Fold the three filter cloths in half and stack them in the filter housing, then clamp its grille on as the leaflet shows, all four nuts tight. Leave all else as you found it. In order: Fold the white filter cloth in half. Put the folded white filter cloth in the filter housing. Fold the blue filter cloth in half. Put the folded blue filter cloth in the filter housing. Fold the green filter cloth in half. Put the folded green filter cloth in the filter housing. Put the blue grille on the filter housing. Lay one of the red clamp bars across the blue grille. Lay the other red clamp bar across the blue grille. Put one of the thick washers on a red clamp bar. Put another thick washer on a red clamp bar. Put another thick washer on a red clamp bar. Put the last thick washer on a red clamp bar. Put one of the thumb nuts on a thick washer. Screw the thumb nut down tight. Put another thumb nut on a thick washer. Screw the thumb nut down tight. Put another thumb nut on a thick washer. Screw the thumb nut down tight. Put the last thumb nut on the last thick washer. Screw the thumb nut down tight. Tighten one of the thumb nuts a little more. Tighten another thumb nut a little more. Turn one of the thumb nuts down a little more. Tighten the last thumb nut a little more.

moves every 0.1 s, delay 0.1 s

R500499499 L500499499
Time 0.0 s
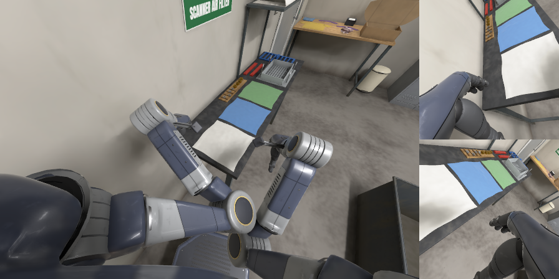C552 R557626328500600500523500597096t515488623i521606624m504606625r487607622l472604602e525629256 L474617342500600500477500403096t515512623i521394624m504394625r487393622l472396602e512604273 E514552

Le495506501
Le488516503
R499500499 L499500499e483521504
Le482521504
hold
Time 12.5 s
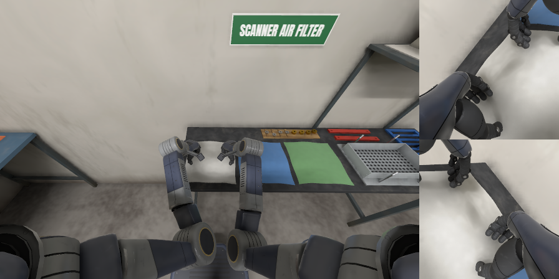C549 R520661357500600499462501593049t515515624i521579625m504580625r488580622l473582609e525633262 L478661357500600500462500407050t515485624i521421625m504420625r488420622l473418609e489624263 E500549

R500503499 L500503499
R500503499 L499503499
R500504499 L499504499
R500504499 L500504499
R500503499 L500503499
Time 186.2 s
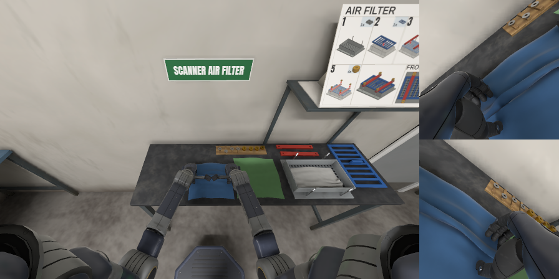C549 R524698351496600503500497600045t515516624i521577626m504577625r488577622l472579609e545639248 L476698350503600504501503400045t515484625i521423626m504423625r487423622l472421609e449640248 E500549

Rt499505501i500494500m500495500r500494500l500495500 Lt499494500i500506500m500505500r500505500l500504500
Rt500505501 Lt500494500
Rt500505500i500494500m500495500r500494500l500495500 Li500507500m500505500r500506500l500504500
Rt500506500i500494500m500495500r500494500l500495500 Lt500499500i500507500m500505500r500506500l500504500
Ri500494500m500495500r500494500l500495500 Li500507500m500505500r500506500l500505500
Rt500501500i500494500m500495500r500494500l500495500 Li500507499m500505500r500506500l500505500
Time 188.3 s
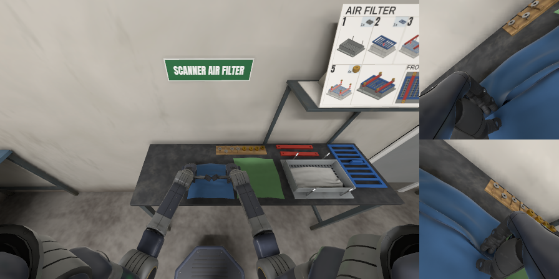C549 R524698351497600503499497600010t515522625i521545624m504550625r487547622l472549609e545639248 L476698350503600504501504400005t516473624i521455623m504452624r487453621l472451610e449640248 E500549

L499501499i500506498m500504499
Rt501515496m500497499 L499502499t501486497
R500501500 Lt501486496m500505498
Lt500484495m500505498
Rt501514496m501498499 Lt500484495
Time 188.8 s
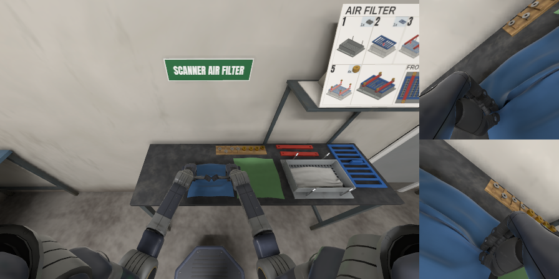C549 R524699351496600504499496600000t515531624i521545624m504545624r487547622l472549609e545639248 L476698351503600504501504400000t516470624i522456623m504453625r487453621l472451610e449640248 E500549

hold
L499503499
hold
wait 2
R500498500 L499499498
R500494499 L499496498
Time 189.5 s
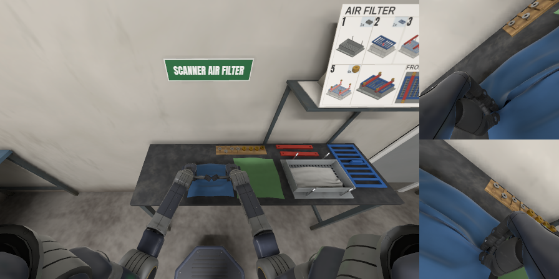C549 R524699351496600504499496600000t516531624i521545624m505545624r487547622l472549609e545639248 L476698351503600504501504400000t516470624i522456623m504453625r487453621l472451610e449640249 E500549

R500492499 L500493499
R500491499 L500491499
R500490499 L500491498
R500491498 L500491499
R500491499 L500491499
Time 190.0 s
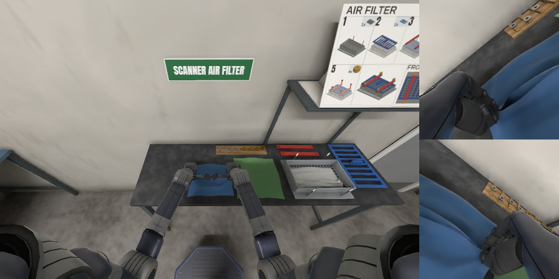C549 R524694351497600504499496600000t516532624i521546624m505545624r487547622l472549609e546640247 L476695350503600504501504400000t516468624i522456624m504456624r487453621l472451610e449640247 E500549

R499492499 L500491500
R499491500 L500492499
R500491499 L500492499
R500491499 L500491499
R500492499 L500491499
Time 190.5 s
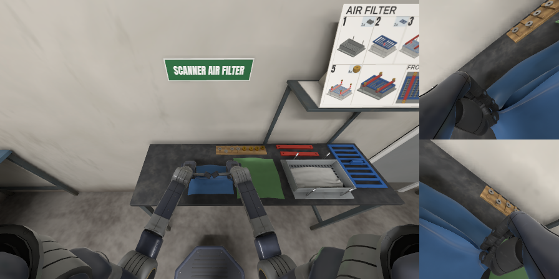C549 R524690351497600504499496600000t516532624i521546624m505545624r487547622l472549609e546640246 L476690350503600504501504400000t516468624i522456624m504456624r487453621l472451610e449640247 E500549

R500492499 L500491499
R500492499 L500492499
R500494499 L500495499
hold
hold
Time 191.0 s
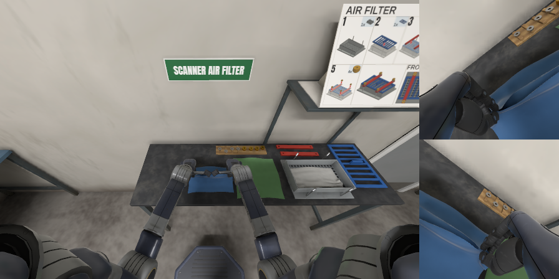C549 R524686351497600504499496600000t516532624i521546624m505545624r487547622l472549609e546640247 L476687350503600504501504400000t516468624i522456624m504456624r487453621l472451610e449640247 E500549

hold
R500494499500498500500 L500494499500501500500
R500489499500497500500 L500488499499502500500
R500486499499497499500 L500486499499503500500
R500486499499497499500 L500486499499503500500
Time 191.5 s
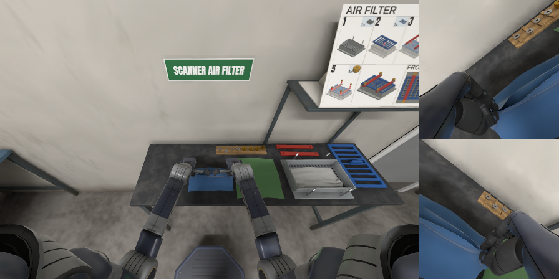C549 R524683351497600503496497600000t516532624i521546624m505545624r487547622l472549609e545639247 L476683350503600503499503400000t516468624i522456624m504456624r487453621l472451610e449640248 E500549

R500486499499497500500 L500486500499503500500
R500487499499497500500 L500486500500503501500
R500487499499496500500 L500486499500503501500
R500487499499496499500 L501486499499503500500
R500486499500497499500 L500486499499503500500i498506497
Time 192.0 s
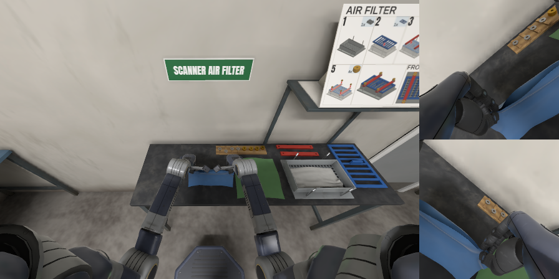C549 R524676351498600501489499599000t516532624i521546624m505545624r487547622l472549609e544639249 L476676350503600501493502400000t516468624i522456624m504456624r487453621l472451610e450639250 E500549

R500486499500497500500 L500486499499503500500
R500486499499497500500 L500486499499503500500
R500486499499496499500 L500486499499504501500t501486496
R500484499499494499500 L500484499500506501500
R500481499500492500500 L500482499500508500500
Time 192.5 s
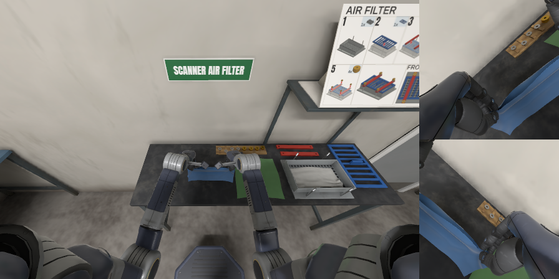C549 R524669351499600500483500599000t516532624i521546624m505545624r487547622l472549609e542639251 L476669350502600500487500401000t515467624i521454624m504456624r487453621l472451610e450639252 E500549

R501481499500491500500 L499480499500509500500
R501481499500491500500 L499480499500509501500
R501480499500491500500 L500481499500509501500
R501480499500491499500 L499481499500509500500
R501481499500491499500 L499480500500509500500
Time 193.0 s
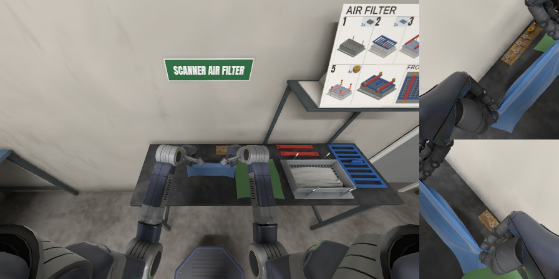C549 R524657351499600500465500594000t516532623i521546624m505545624r487547622l472549609e539638257 L476657350501600500468500405000t516466624i521453624m504455624r487453621l472451610e451638257 E500549

R501481499500491500500m500498499 L499481499500509500500
R501480499500491500500 L498480499500509501500
R501481499500491499500 L498481499500509501500
R502481499500491499500e491494516 L499481499500509500500
R503482499500491500500 L498482499500509500500
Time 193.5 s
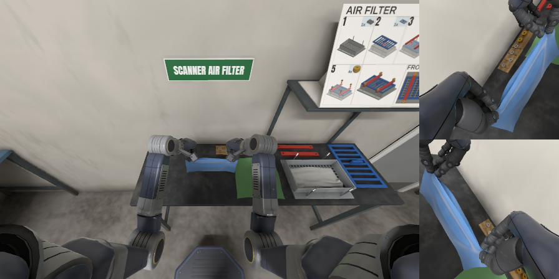C549 R524647351500600500450500586000t516533623i521547624m505545624r487547622l472549609e536635264 L476647350501600500453500412000t516466624i521453625m504455624r487453621l472451610e452637264 E500549

R502488499 L498488499
hold
R502500499500500499500t500512496
L498500499500500501500
hold
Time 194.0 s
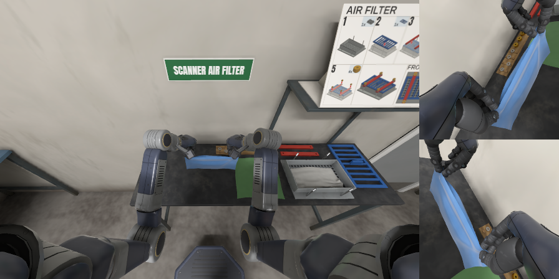C549 R524644350500600500445500584000t516533623i521548625m505545624r487547622l472549609e535634266 L476644350501600500448500414000t516466624i522452625m504455624r487453621l472451610e453636266 E500549

hold
hold
hold
hold
hold
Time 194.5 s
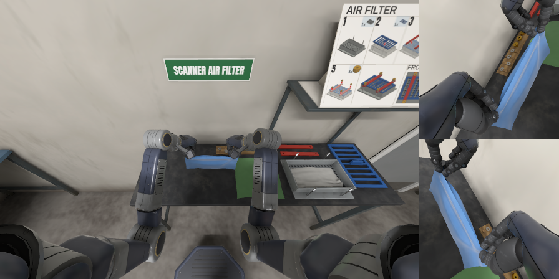C549 R524644351500600500445500584000t516534623i521548625m505545624r487547622l472549609e535634266 L476644350500600500448500414000t516466624i522452625m504455624r487453621l472451610e453636266 E500549

B500499500
B500495500
B500489500
B500482500
B500475500
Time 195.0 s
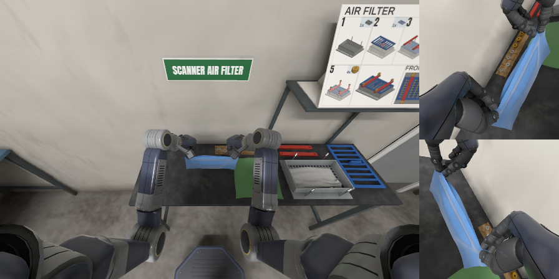C549 R524644351500600500445500584000t516534623i521548625m505545624r487547622l472549609e536634266 L476644350501600500448500414000t516466624i522452625m504455624r487453621l472451610e454636266 E500549

B500468500
B500462500
B500457500
B500452500
B500447500
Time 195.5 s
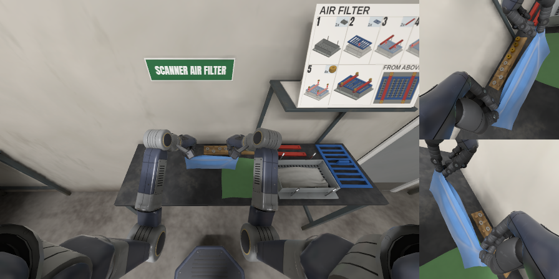C549 R524644351500600500445500584000t516534623i521548625m505545624r487547622l472549609e535634266 L476644350500600500448500415000t516466624i522452625m504455624r487453621l472451610e453636266 E500549

B500443500
B500440500
B500437500
B500435500
B500433500
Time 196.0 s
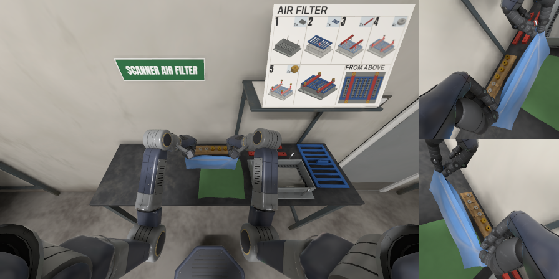C549 R524644351500600500445500584000t516534623i521548625m505545624r487547622l472549609e535634266 L476644350500600500448500414000t516466624i522452625m504455624r487453621l472451610e453636266 E500549

B500432500
B500432501
B500432501
B500433500
B500435500
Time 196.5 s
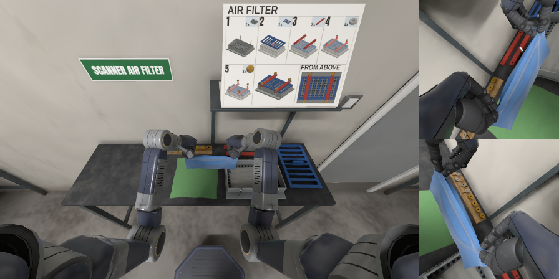C549 R524644351500600500445500584000t516534623i521548625m505545624r487547622l472549609e531634266 L476644350500600500448500414000t516466624i522452625m504455624r487453621l472451610e449636266 E500549

B500438500
B499441500
B499445500
B500449500
B501453500
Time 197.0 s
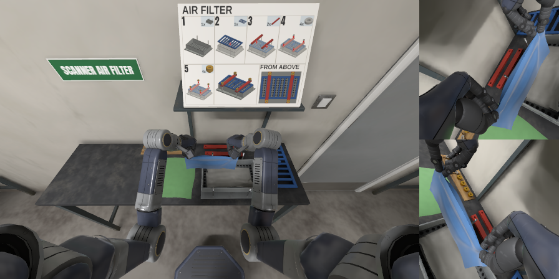C549 R524644351500600500445500584000t517534623i521548625m505545624r487547622l472549609e534634267 L476644350500600500448500414000t516466624i522452625m504455624r487453621l472451610e452636266 E500549

B500459500
B500465500
B500471500
B500477500
B500483500
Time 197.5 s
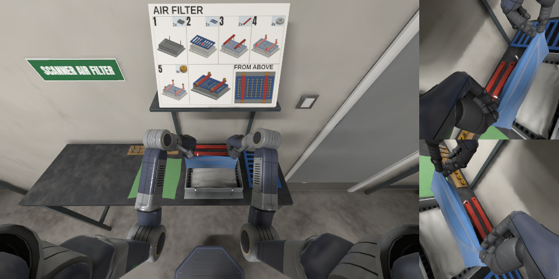C549 R523644350500600500445500584000t517534623i521548625m505545624r487547622l472549609e532634266 L475644350500600500448500415000t516466624i522452625m504455624r487453621l472451610e450636266 E500549

B500490500
hold
hold
hold
hold
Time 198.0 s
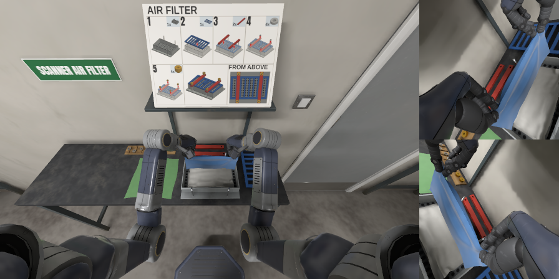C549 R524644351500600500445500584000t517534623i521548625m505545624r487547622l472549609e535634266 L476644350500600500448500414000t516466624i522452625m504455624r487453621l472451610e453636266 E500549

hold
hold
R501499499500500500500 L501499499500500500500
hold
R500500499
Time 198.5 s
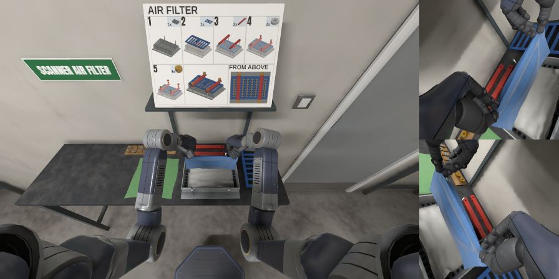C549 R523644351500600500445500583000t516534623i521548625m505545624r487547622l472549609e534634267 L476644350500600500448500415000t516466624i521452625m504455624r487453621l472451610e452636266 E500549

hold
hold
hold
hold
hold
hold
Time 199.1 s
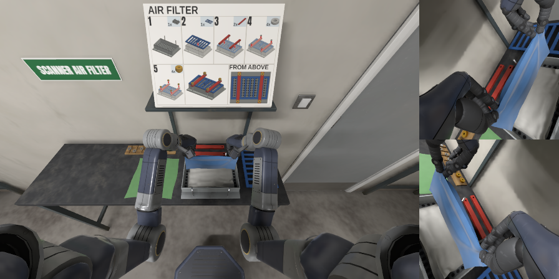C549 R523644351500600500445500583000t516534623i521548625m505545624r487547622l472549609e535634267 L476644350500600500448500415000t516466624i521452625m504455624r487453621l472451610e453636266 E500549

R501505504500500500500 L499505504500500500500
R501510510500499500500 L499510510500501500500
R501513513 L500512513500502501500
R500513513500499500500 L500512514
R500512512 L499513513500501500500
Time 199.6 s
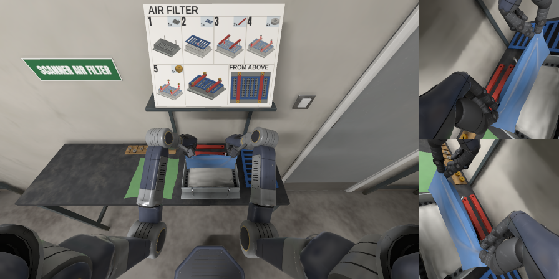C549 R523649356499600500443500582000t516534623i521548625m505545624r487547622l472549609e534634269 L476648355500600500446500416000t516465624i521453625m504455624r487453621l472451610e453635268 E500549

R501511512500499500500m500497499 L499512512500502500500
R501511512 L499511512
R500512511500499499500 L499512511501501500500
R500512509 L499512509
R501511506 L500511506
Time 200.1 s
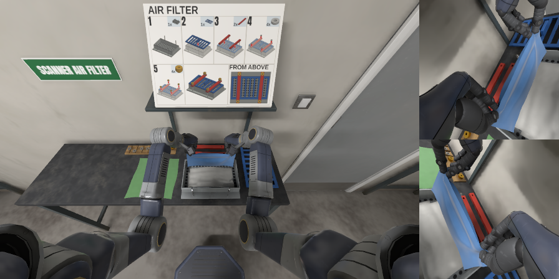C549 R523654362500600499442501581000t516534623i521548625m504545624r487547622l472549609e534632272 L476654361500600500444500417000t516465624i521453625m504455624r487453621l472451610e453634271 E500549

R501511505501500500500 L500511505
R501511504 L499511504500500501500
R501511504 L499511504
R501511504 L499511505
R501511505 L499511505
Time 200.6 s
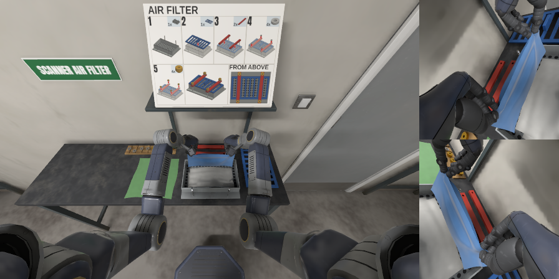C549 R523661365500600500441500581000t516534623i521548625m504545624r487547622l472549609e534632273 L476661365499600500443499418000t516466624i521453625m504455624r487453621l472451610e453634272 E500549

R501510504 L499510504
R501509503 L499509503
R501508503 L499508503
R501507503 L499508503
R500507503 L499508503
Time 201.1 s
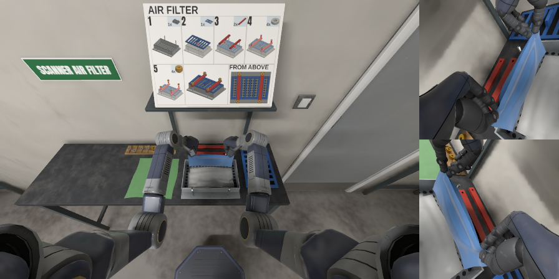C549 R523665367500600500441500581000t516534623i521548625m504545624r487547622l472549609e535632273 L476665367500600500443500418000t516466624i521452625m504455624r487453621l472451610e453633273 E500549

R500507503 L499507503
R501507503 L499507502
R501507502 L499507502
R501506502 L499507502
R501504501 L500505501
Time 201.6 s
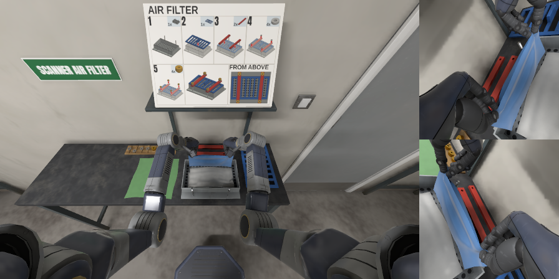C549 R523670369500600500441500581000t516534623i521548625m504545624r487547622l472549609e535631274 L476670369499600500443499418000t516466624i521452625m504455624r487453621l472451610e453633273 E500549

hold
hold
L499499499
hold
hold
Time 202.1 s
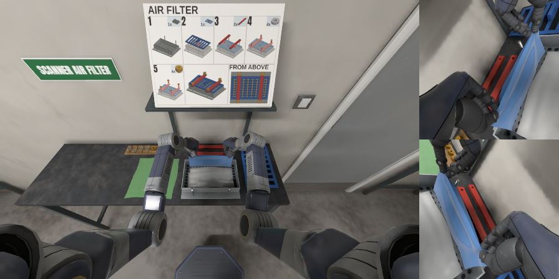C549 R523670370500600500441500581000t516534623i521548625m504545624r487547622l472549609e535631275 L476670369499600500444500417000t516466624i521452625m504455624r487453621l472451610e453633273 E500549

hold
hold
hold
hold
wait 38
R501502496 L499502496
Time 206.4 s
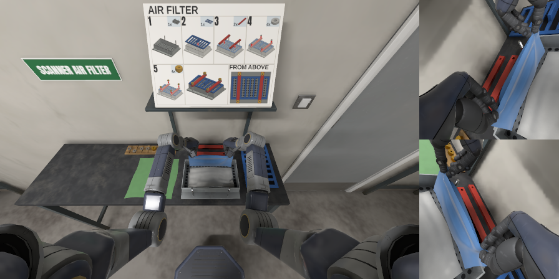C549 R523670370500600500441500581000t516534623i521548625m504545624r487547622l472549609e535631275 L476670369499600500444500417000t516466624i521452625m504455624r487453621l472451610e453633274 E500549

R501503492 L499503493
R501504491 L499504491
R500503491 L499504491500500499500
R500504491 L498504491
R500504491 L498504492
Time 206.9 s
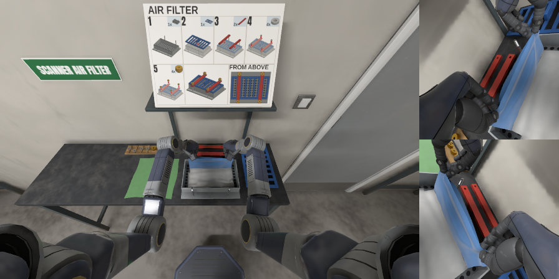C549 R523672366500600500442500581000t516534623i521548625m504545624r487547622l472549609e536633271 L476672366501600500443500417000t516466624i521452625m504455624r487453621l472451610e452635270 E500549

R501506491 L498506491
R501508489 L499508489
R501509489 L499509488
R501509489 L499509488
R501509489 L499509489
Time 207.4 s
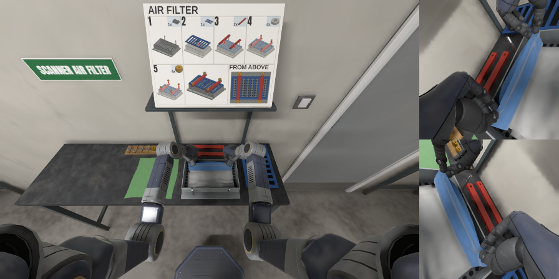C549 R523676361500600500442500581000t517534623i521548625m504545624r487547622l472549609e537635266 L475676361501600500444500417000t516466624i521452625m504455624r487453621l472451610e451636265 E500549

R501509488 L499510489
R501509488 L499510489
R501509489 L499509489
R501509489 L499509488
R501510488 L500510489
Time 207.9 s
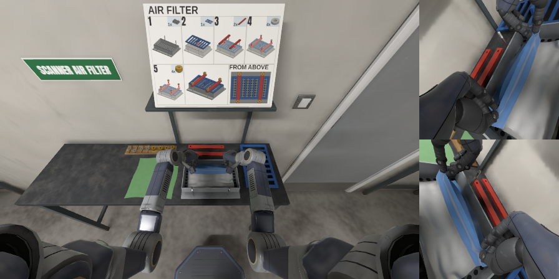C549 R523681356500600500442500581000t517534623i521548625m504545624r487547622l472549609e540637260 L475681355501600500444500417000t516466624i521452625m504455624r487453621l472451610e450638259 E500549

R501510488 L500510489
R501509489 L499509488
R501509489 L499509488
R501509489 L499509489
R501509488 L499510489
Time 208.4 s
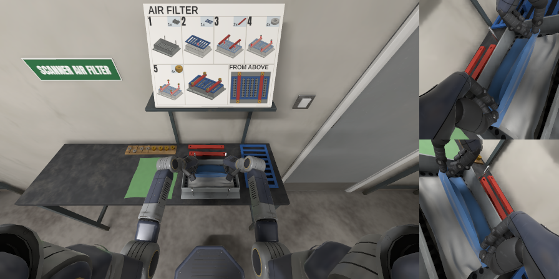C549 R523687350500600500442500581000t517534623i521548625m504545624r487547622l472549609e543639254 L476686350501600500444500417000t516466624i521452625m504455624r487453621l472451610e449639253 E500549

R500509489 L499510489
R501510489 L499509489
R501509489 L499508489
R501507490 L499507491
R501505492 L499506492
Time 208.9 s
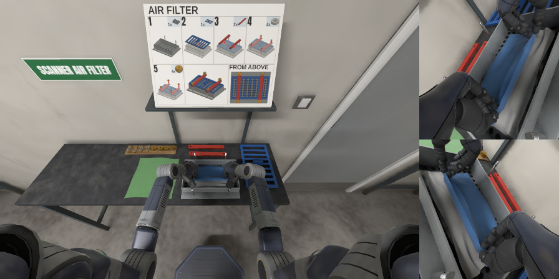C549 R523691346500600500442500581000t517534623i521548625m504545624r487547622l472549609e545639250 L476691345500600500444500417000t516466624i521452625m504455624r487453621l472451610e449640249 E500549

R501504493 L499504493
R500504494 L499504494
R500504494 L499504494
R501504493 L499504493
hold
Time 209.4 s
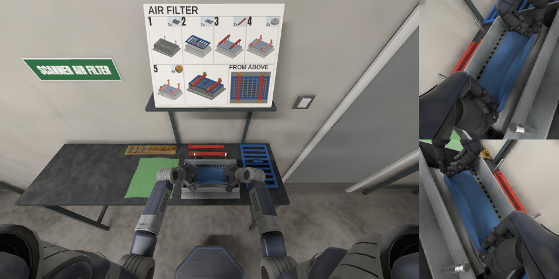C549 R523693343500600500442500581000t517534623i521548625m504545624r487547622l472549609e547640246 L476693342501600500444500417000t516466624i521452625m504455624r487453621l472451610e448640246 E500549

hold
hold
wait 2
R501499498t500509498i499495498m500502500r500503500l499503500 L499500498t500491497i499505498m500498500r500497501l500497500
Rt499501500i500507501m499511501r500511501l499508501 Lt500499499i500493500m500489501r500492500l499492500
Rt499494501i500516500m500519501r500514500l500518500 L499500497500500501500t499506500i500485501m500482501r499483501l500483500
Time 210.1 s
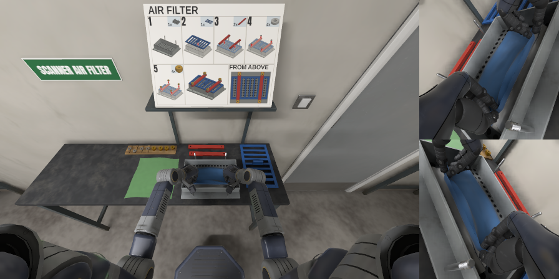C549 R523693342500600500442500581000t516535623i521551625m504548624r487551622l471552610e548640246 L476693342500600500444500417000t516465623i521451625m504452624r487450622l472448610e448640245 E500549

R500499499500501500500t499492501i500516501m500515501r500516501l500513500 Lt499508501i499484501r500487500l500486500
Rt499493501i500512500m500511500r500510499l501507499 L500499498i499485500m500489500r501492500l501492500
R499499498m500505500l501505499 Li500494500r501495500l501495500
R499498498l501504500 Lr500496500
R500497498r500501500 L500498498
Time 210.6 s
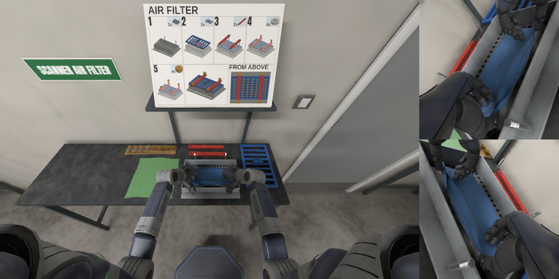C549 R523693342500600500442500582023t515527624i521566625m504566625r487566621l472567609e548640246 L475693341500600500444500417024t515472624i521433625m504434625r488435622l472433610e448640245 E500549

R500497499 L500496499
R500496499 L500496499
R500496499 L500496499
R500496499 L500496499
R500495499 L500495500
